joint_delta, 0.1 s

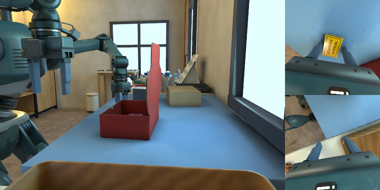R joints 128 64 -113 121 -70 92 -30, 365 -265 176, 0 0 -100, 100 -10 0, 73. L joints 110 58 -125 120 -89 70 -78, 384 258 16, -1 1 -100, 70 -72 -1, 64. Torso joints 346. Base. Camera 681 -736 250, -19 97 -17, 98 19 -1

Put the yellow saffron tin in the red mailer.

L500500500500500500500496 B500500500
